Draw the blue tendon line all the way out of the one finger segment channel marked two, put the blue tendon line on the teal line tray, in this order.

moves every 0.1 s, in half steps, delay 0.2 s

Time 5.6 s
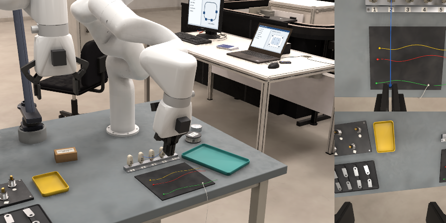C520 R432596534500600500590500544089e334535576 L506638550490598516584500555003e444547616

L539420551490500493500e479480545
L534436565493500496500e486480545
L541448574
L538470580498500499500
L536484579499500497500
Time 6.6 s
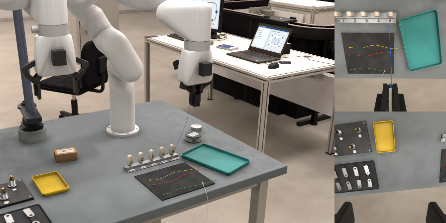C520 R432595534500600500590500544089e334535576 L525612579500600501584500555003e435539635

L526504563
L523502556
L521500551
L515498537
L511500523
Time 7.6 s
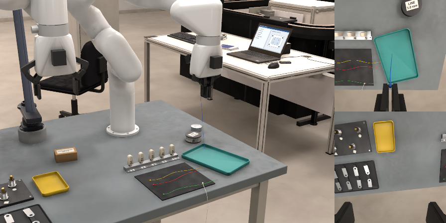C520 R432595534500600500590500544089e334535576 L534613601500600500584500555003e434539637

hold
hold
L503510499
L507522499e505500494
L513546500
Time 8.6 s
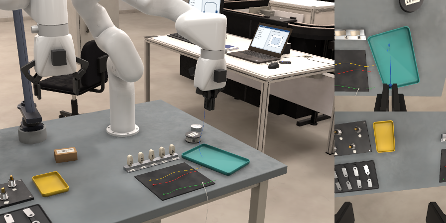C520 R432595534500600500590500544089e334535576 L538626601499600501584500555003e442536637

L546570485e590496508
L543558477e553514462
L536558469e526530421
L530568464499500497500e523540411
L520570456
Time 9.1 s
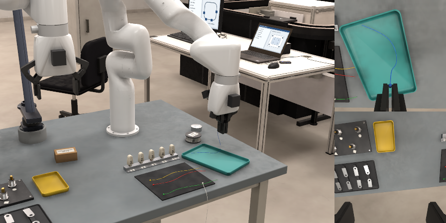C520 R432595534500600500590500544089e333535576 L550645599499600501584500555003e465534637

L507564450
L499556448
L493544452
L490534461
L490524470
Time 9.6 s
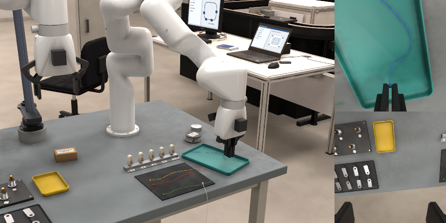C520 R432595534500600500590500544089e334535576 L554661588500600501584500555003e470545617

L494514481
L498506490
L499502497
hold
hold
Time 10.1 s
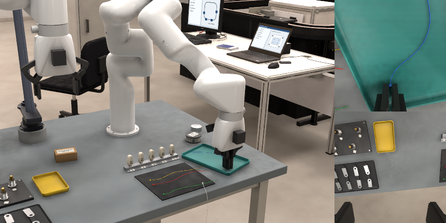C520 R432595534500600500590500544089e334535576 L552667581500600500584500555003e470548612

L500500500500500500512
Le506496505
hold
hold
hold
hold
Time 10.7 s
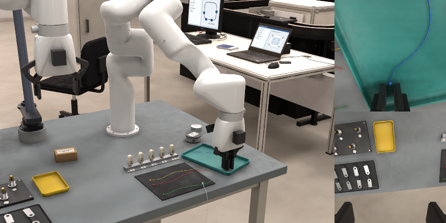C520 R432595534500600500590500544089e334535576 L552667581500600500584500555015e470548613

L500494500
L500482500
L499460502500500500511
L497434505
L495416513500500500539e481460555
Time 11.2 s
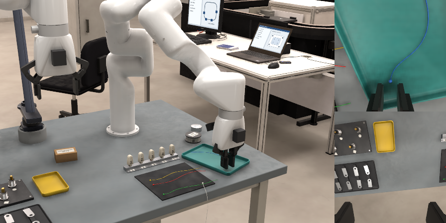C520 R432596534500600500590500544089e334535576 L552664581500600500584500555018e470547614

L487410529e481452578
L482412545502500501540e485450596
L478418547502500501540e496452619
L482432545500500500540e510462622
L485458535501500503534e499482569
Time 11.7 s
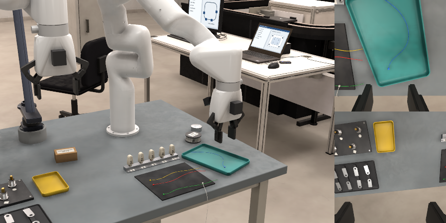C520 R432595534500600500590500544089e334535576 L549643587501600500584499555051e465537631

L486480520e480498508
L491488504e482500491
R500500500
hold
L498498499
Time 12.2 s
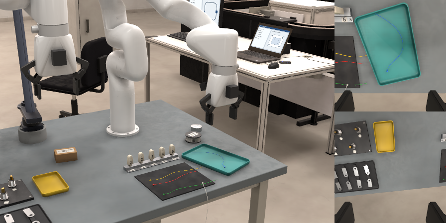C520 R432595534500600500590500544089e334535576 L547634593500600500584500555089e463532645

R500500500
hold
hold
hold
hold
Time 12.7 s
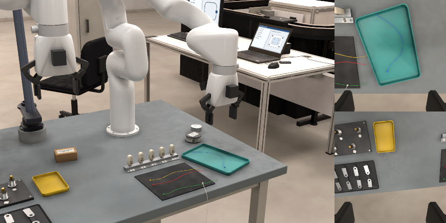C520 R432595534500600500590500544089e334535576 L547634593500600500584500555089e462532645

hold
hold
hold
hold
hold
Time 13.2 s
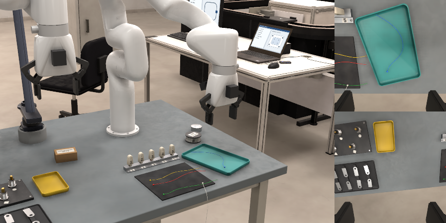C520 R432596534500600500590500544089e334535576 L546634593500600500584500555089e462532645

hold
hold
hold
hold
hold
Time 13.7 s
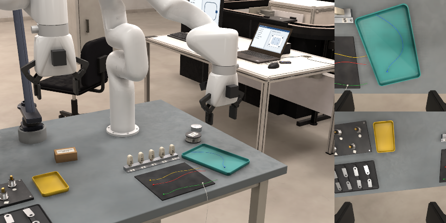C520 R432596534500600500590500544089e334535576 L546634593500600500584500555089e462532645

hold
hold
hold
hold
hold
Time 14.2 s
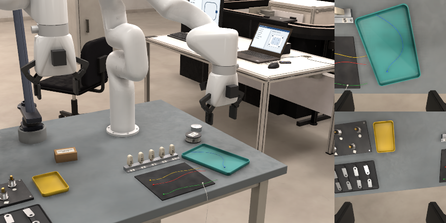C520 R432596534500600500590500544089e334535576 L546634593500600500584500555089e462532645

hold
hold
hold
hold
hold
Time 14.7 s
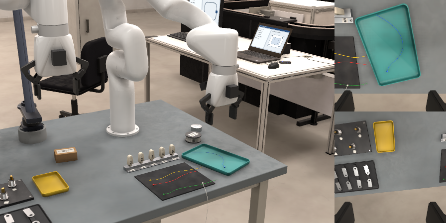C520 R432596534500600500590500544089e334535576 L546634593500600500584500555089e462532645

done
